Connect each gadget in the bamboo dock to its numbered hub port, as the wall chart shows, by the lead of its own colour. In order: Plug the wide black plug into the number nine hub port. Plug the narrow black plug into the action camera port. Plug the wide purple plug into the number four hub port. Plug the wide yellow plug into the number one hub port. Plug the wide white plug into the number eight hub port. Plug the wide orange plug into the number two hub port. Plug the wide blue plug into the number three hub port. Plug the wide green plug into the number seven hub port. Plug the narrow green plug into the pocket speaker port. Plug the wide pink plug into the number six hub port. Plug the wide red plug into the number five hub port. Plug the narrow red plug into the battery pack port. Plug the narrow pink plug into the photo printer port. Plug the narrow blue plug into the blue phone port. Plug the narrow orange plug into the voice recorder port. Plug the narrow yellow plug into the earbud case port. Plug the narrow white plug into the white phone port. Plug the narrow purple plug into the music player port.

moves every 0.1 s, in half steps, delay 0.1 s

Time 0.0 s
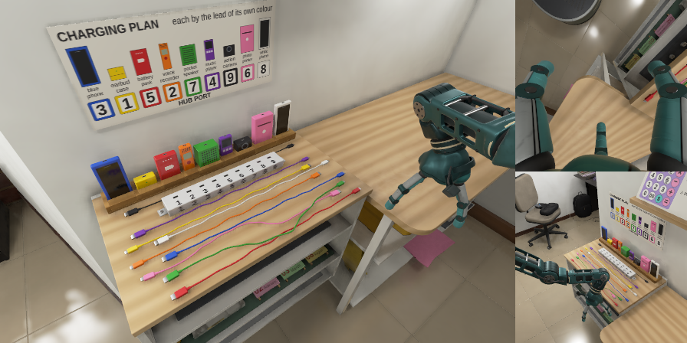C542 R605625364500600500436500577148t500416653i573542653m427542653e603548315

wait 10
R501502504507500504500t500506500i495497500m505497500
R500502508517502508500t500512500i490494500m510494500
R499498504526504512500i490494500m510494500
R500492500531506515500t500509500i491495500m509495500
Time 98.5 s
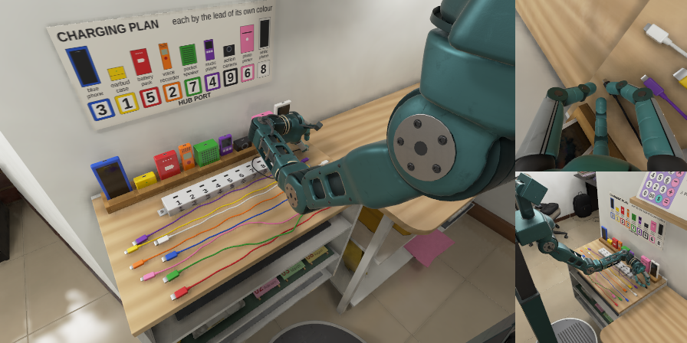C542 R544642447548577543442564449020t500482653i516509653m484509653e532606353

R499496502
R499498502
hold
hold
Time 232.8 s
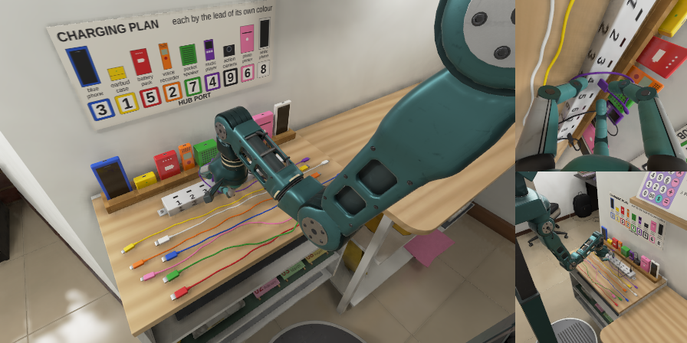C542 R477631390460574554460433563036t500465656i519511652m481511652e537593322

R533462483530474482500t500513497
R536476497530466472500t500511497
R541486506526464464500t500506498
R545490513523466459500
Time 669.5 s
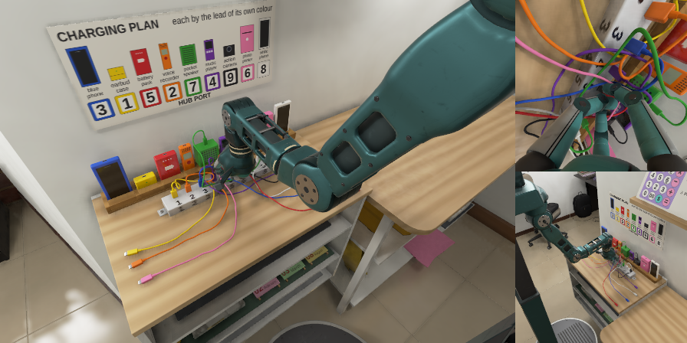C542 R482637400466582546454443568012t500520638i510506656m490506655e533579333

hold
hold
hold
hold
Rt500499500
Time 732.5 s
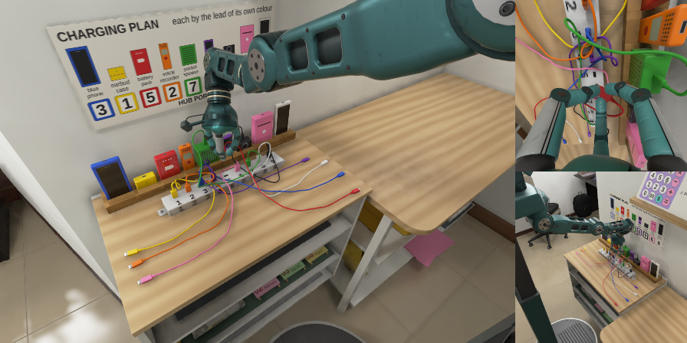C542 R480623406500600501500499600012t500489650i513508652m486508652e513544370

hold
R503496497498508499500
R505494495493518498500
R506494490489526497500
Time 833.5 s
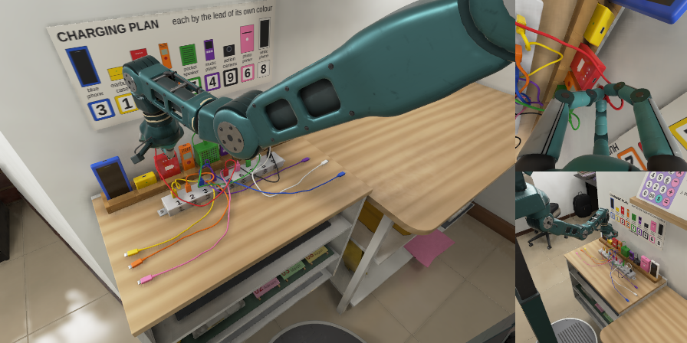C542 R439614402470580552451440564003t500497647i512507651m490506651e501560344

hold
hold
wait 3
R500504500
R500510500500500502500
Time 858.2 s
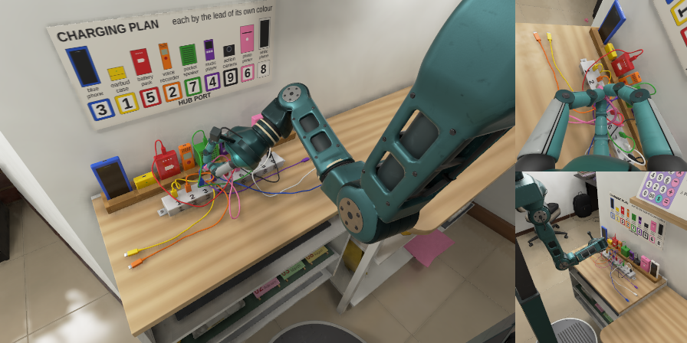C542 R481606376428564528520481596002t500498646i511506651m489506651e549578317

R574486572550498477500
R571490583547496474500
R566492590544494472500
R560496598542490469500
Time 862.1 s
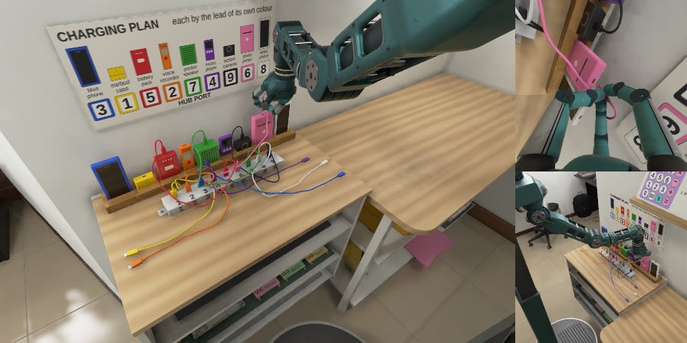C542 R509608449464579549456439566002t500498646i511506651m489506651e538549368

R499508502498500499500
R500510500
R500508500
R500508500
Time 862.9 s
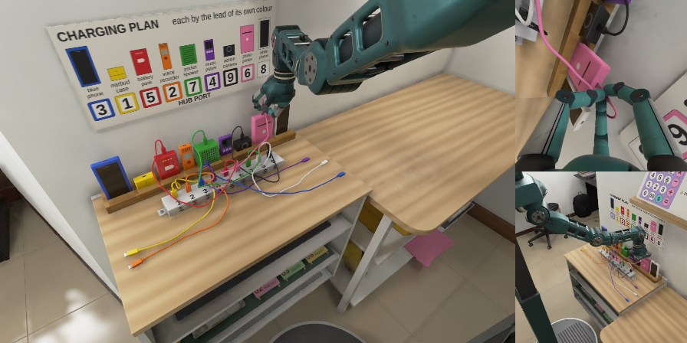C542 R509612450465581548455441567002t500498646i511506651m489506651e537547370

R500506498
hold
hold
R500508500t500509495i474485481m527485481
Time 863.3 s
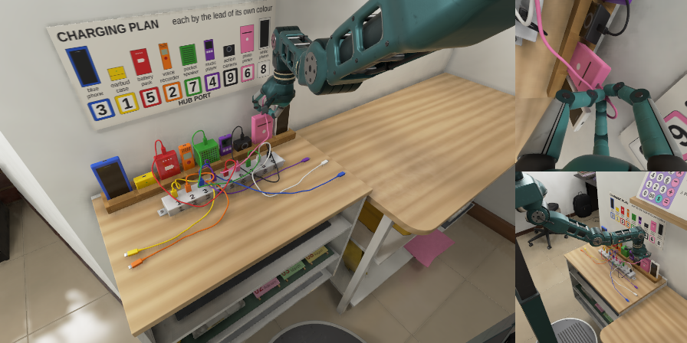C542 R509612450465580548455441567002t500498646i511506651m489506651e537547370

R500510500t500509494i473485480m527484480
R500514500
R500516500
R500518498
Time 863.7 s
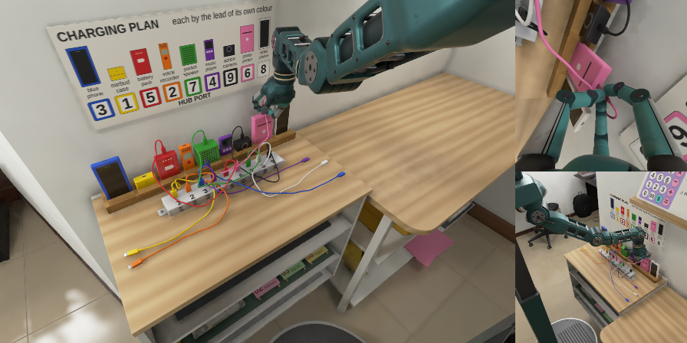C542 R509612450465580548455440566001t500499645i511506651m489506651e537546371

R500518498
hold
hold
hold
R500514498
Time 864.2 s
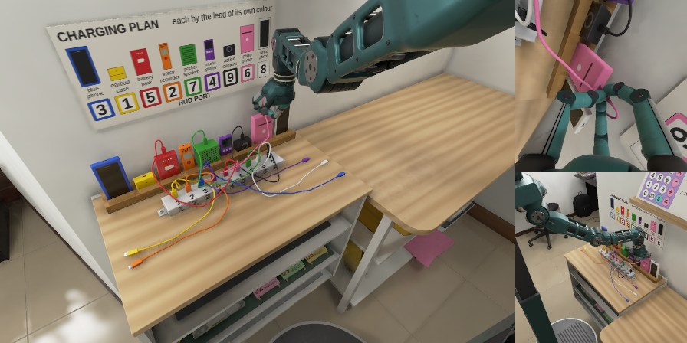C542 R509613450465580548455440566001t500500644i511506651m489506651e537546371

hold
Rt500507496
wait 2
R500516498t500508495i472484478m529483478
R500520498
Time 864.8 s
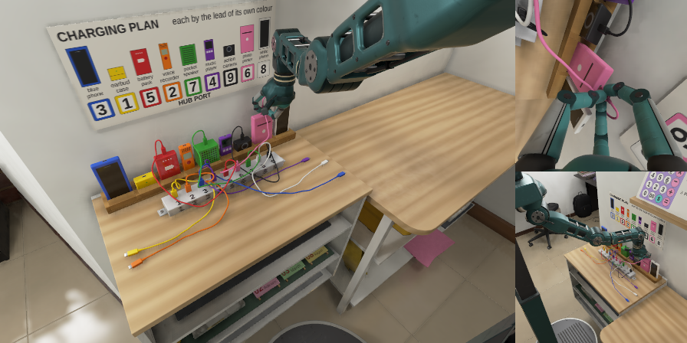C542 R509613450465580548455440566001t500501645i511506651m489506651e537546371

R500522498495500497500i471483478
R500522498
R500522498
R500522498
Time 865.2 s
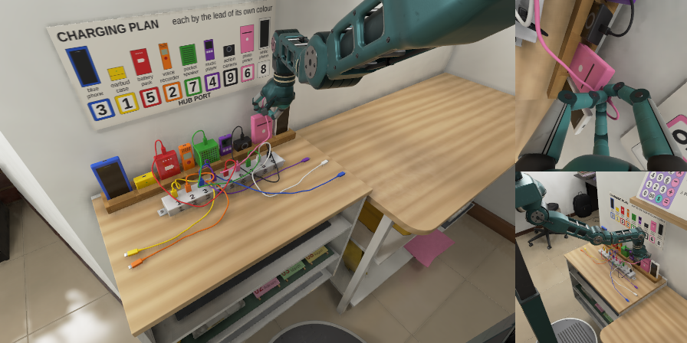C542 R509614450465581548455441567002t500502644i511506651m489506651e537545372

hold
hold
hold
hold
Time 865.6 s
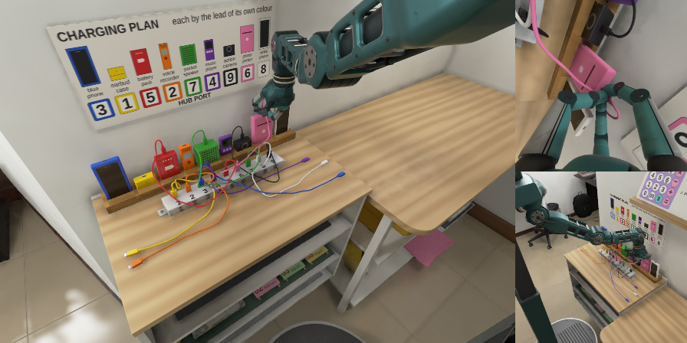C542 R509615450465581548455441567002t500502644i511506651m489506651e537545372

hold
R500514498
R500510498
R501506498
R501504498
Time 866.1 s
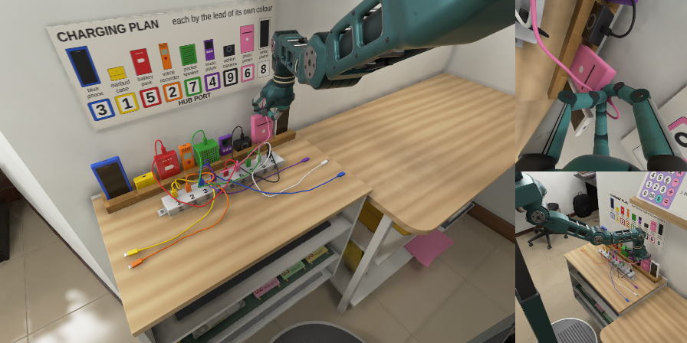C542 R509614450465581547455441567002t500502644i511506651m489506651e537545372

R501504498500500500500t500507495
hold
hold
hold
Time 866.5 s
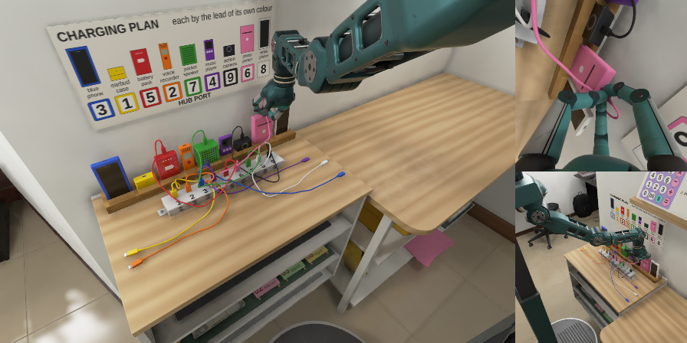C542 R510614449465581548455441567002t500502644i511506651m489506651e537546371

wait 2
Rt500501499i478488485m522487485
Rt500489505i493496496m507496496
Rt500480508i504502501m496502501
Rt500479508i506503501m494503501
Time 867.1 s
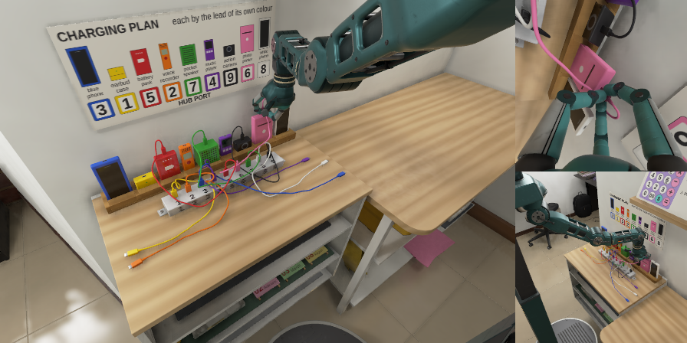C542 R510614449465581548455441567003t500497646i512507651m488507651e537546371

Ri506503501m494504501
Rt500487505m494503501
R500506498t500487505i501501501m498501501
Rt500486505
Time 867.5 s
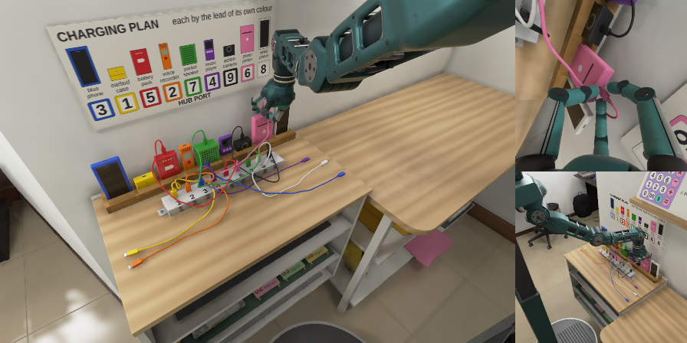C542 R509614450465581548455441567019t500488649i518510652m482510652e537546371

Rt500485506i499500500m501499500
R501508496t500485506
R508496490t500484506
R513482480t500484506
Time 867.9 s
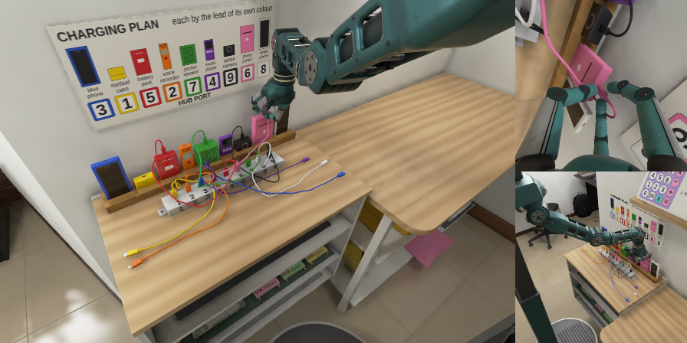C542 R510613449465581548455441567020t500484651i517510653m483510653e537546371

R521462470t500487504
R527440466502498500500t500505499
R529442462510488489500t500510497
R528454464517476479500t500510497
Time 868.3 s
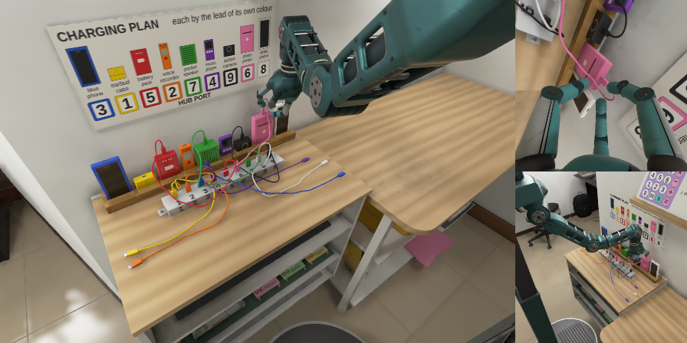C542 R515603443466581548453441565028t500473655i517510653m483510653e540554364

R525470467521468470500
R527482466521464462500t500502499
R532488463516464457500
R537490460509466454500
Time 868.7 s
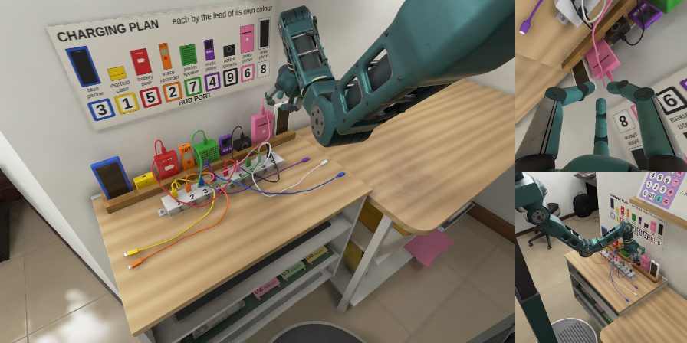C542 R521597435473581552426448542023t500480653i517510653m483510653e540563354

R542492454505468453500
R545496449500468451500
R546498447495472450500
R548500446493474448500
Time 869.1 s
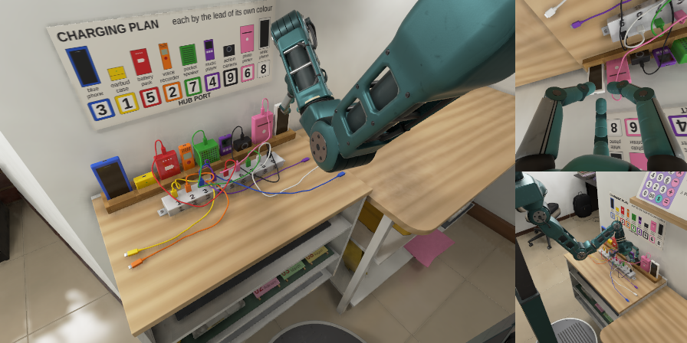C542 R531596425490587549404478520023t500480653i517510653m483510653e539568344

R549504448491474449500
R551510450489476449500
R552514454487476448500
R549516459487476448500
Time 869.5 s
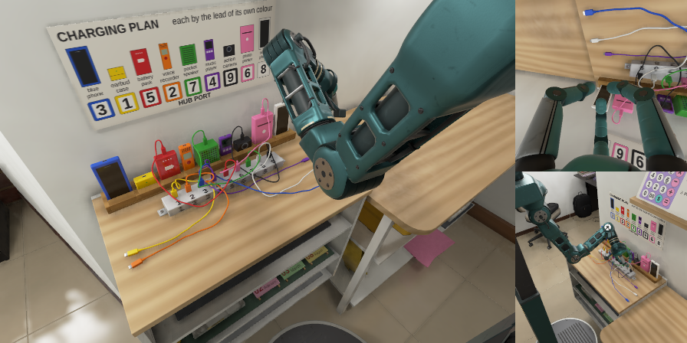C542 R543597413516589543401517501023t500480653i517510653m483510653e540573334

R549522465487476448500
R546528472489476449500
R545532480489476449500
R540536486488476452500
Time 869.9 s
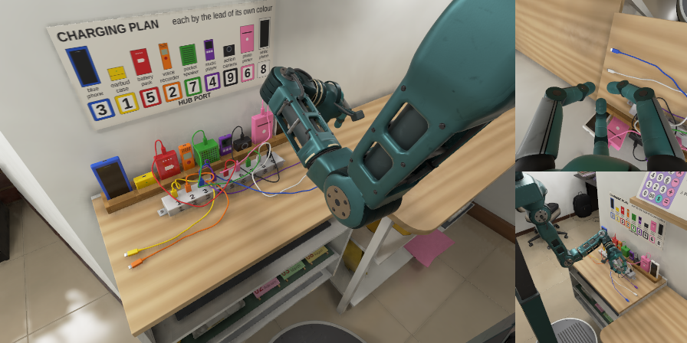C542 R554602406542582540417552480023t500480653i517510653m483510653e544577323

R533536494490478459500
R525534500494482467500
R517526504496488476500
R512518505496492484500
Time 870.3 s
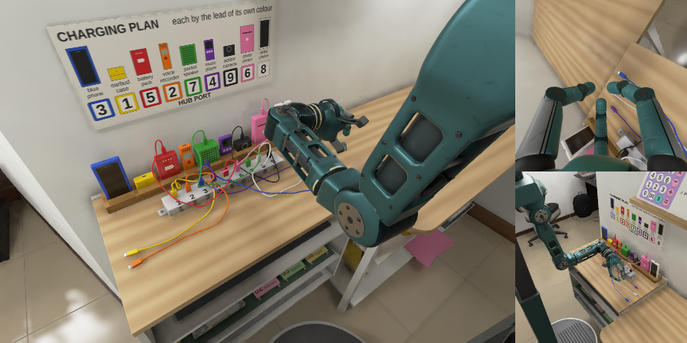C542 R561609405558570542440572465023t500480653i517510653m483510653e547578316

R507510502498494492500
hold
R500500500500500500500
hold
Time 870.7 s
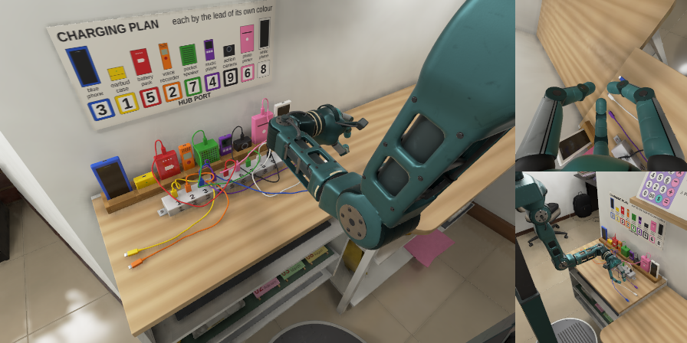C542 R562611405561567543445574461023t500480653i517510653m483510653e548578315

R500500500
hold
R500508500e500508500
R500524500e500522500
R500538500e500536500
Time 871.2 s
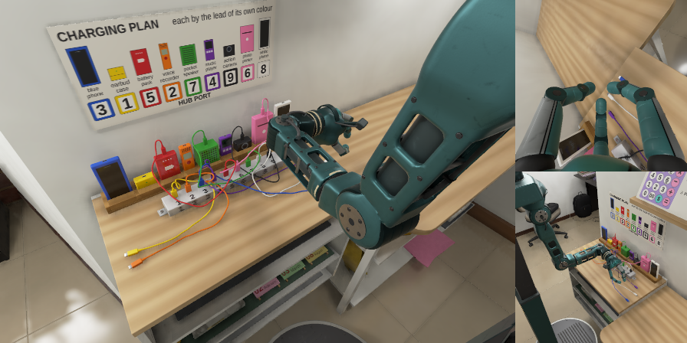C542 R562611406561567543445574462023t500480653i517510653m483510653e548579316

R500548500e500542500
R500550500e499542502
R500544500e500540500
R500540500e500540500
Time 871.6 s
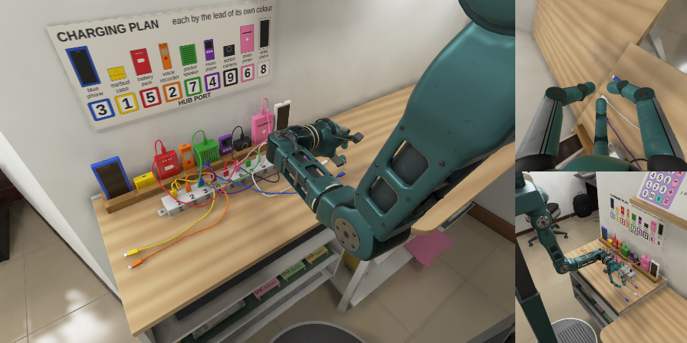C542 R562621405561567542445574461023t500480653i517510653m483510653e547587316

R500540500e500540500
R500540500e500540500
R500540500e500540500
R500536500e500540500
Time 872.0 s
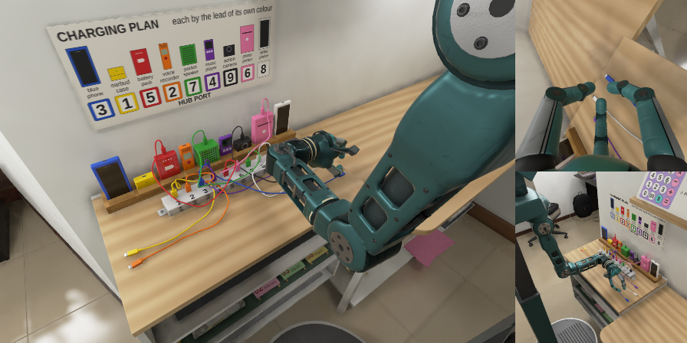C542 R562631405561567543445574462023t500480653i517510653m483510653e547598316

R500524500e500540500
R500510500
hold
hold
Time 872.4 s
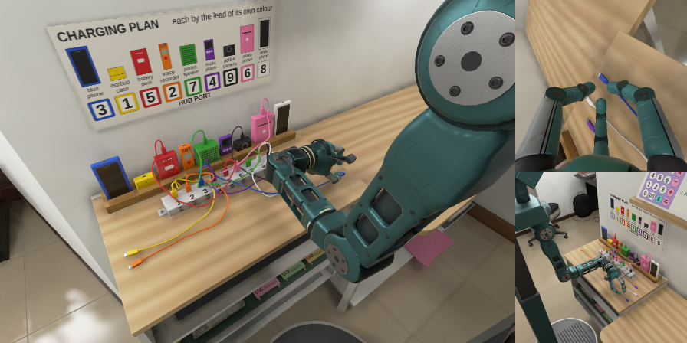C542 R562636406561567542445574461023t500480653i517510653m483510653e548604316

hold
hold
hold
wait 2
R507506504
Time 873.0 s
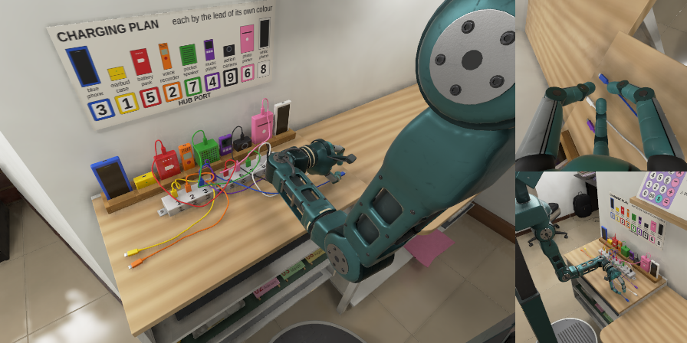C542 R562636406561567543445574462023t500480653i517510653m483510653e548603316

R515512511
R520516515
R523518519
R523522519499500502500
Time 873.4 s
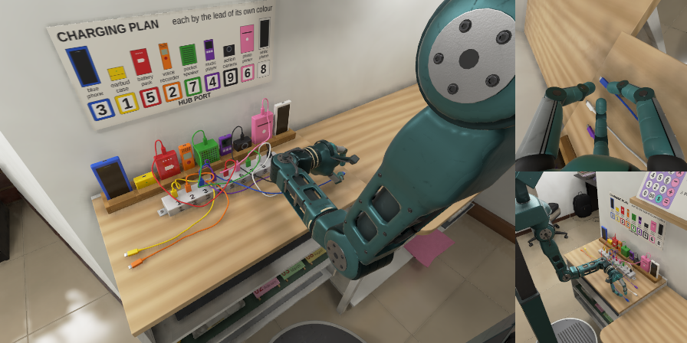C542 R566638408561567542445574462023t500480653i517510653m483510653e548603317

R522524515
R515522511
R510518508
R505514505
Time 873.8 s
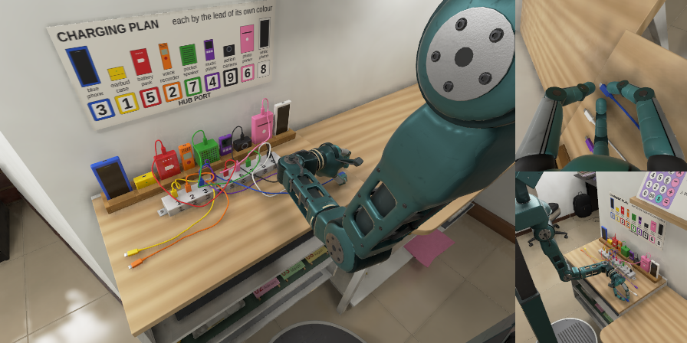C542 R570643411560568542444573461023t500480653i517510653m483510653e548603319

R502510501
hold
hold
R500504500t500503500i498499500m502499500
Rt500505500i496498500m504498500
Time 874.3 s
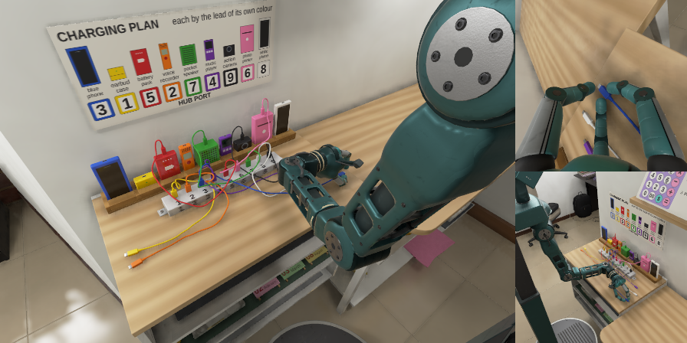C542 R570645412560568542444573461022t500480653i516509652m483510652e548603320

R500506500t500505500m504498500
Rt500505500i496498500m504498500
Rt500501499i498499499m502499499
Rt500504498i495497497m505497497
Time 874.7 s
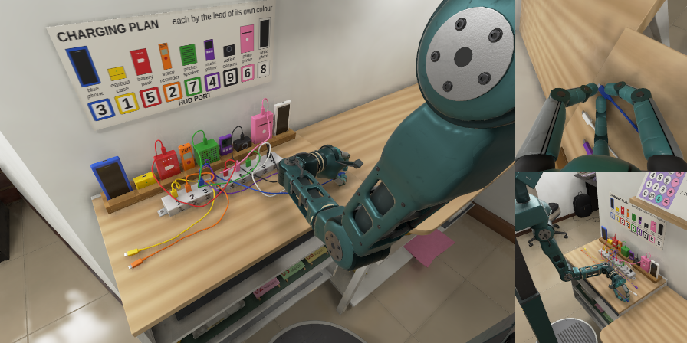C542 R570645412560568542444573461012t500487653i513507652m487507652e548602320

Rt500504497i493496496m507496496
hold
hold
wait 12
R500486500502500500500
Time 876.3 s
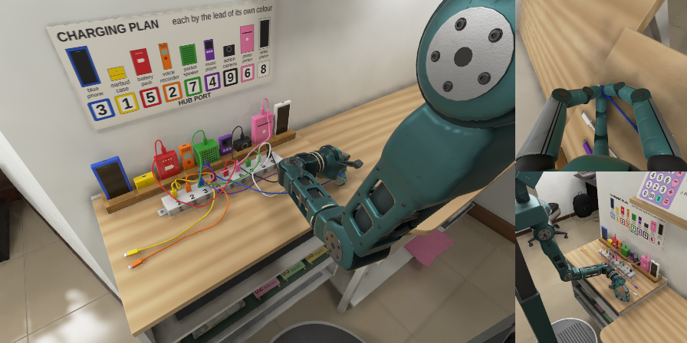C542 R570645412560568542444573461008t500491649i512507651m488507651e548603320

R496468499505500503500
R481450499513500509500
R463444499520500513500
R435446498528500520500
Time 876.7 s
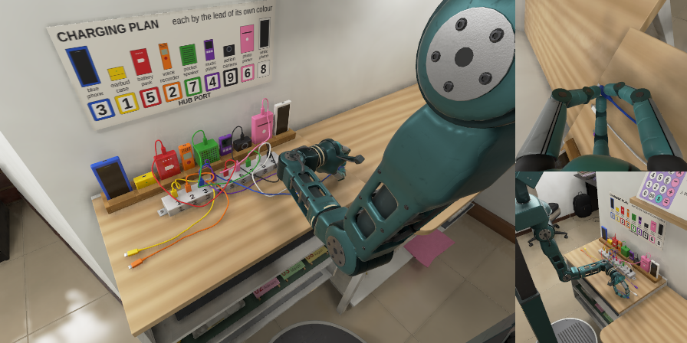C542 R568637412557568547441573466008t500491649i512507651m488507652e548603318

R411456500535502524500
R400472503537502526500
R394486504537500526500
R398504505537500526500
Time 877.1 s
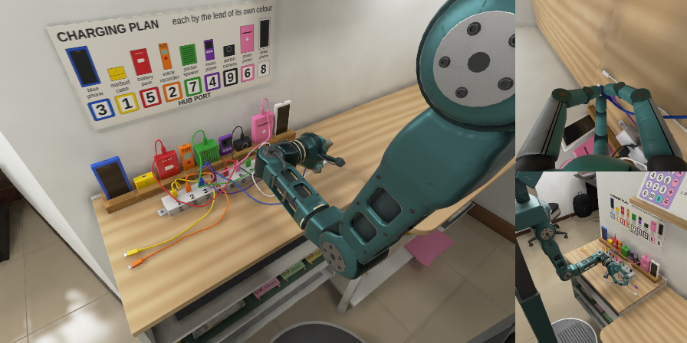C542 R548629412546562564428568485008t500491649i512507651m488507652e546603317

R405516508535502524500
R424528509530502519500
R443534510522500515500
R467532508515500511500
